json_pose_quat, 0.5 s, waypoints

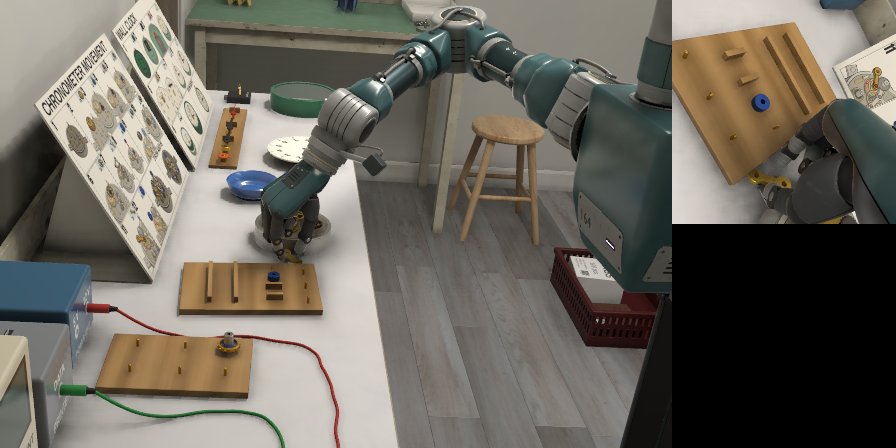R 473 -236 27, -4 -12 -99, 90 43 -9, 6, tips 15 32 124, 16 62 126, 6 43 74, -10 40 66, -22 39 60. Camera 600 920 623, -15 -89 -43, -99 13 8
{"arm": {"position": [0.473, -0.236, 0.027], "rotation": [0.013, 0.531, 0.845, -0.062], "gripper": 0.006, "thumb": [0.015, 0.032, 0.124], "index": [0.016, 0.062, 0.126], "middle": [0.006, 0.043, 0.074], "ring": [-0.010, 0.040, 0.066], "little": [-0.022, 0.039, 0.060]}}

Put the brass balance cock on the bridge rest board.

{"arm": {"position": [0.470, -0.236, 0.014], "thumb": [0.015, 0.031, 0.125], "little": [-0.021, 0.040, 0.059]}}
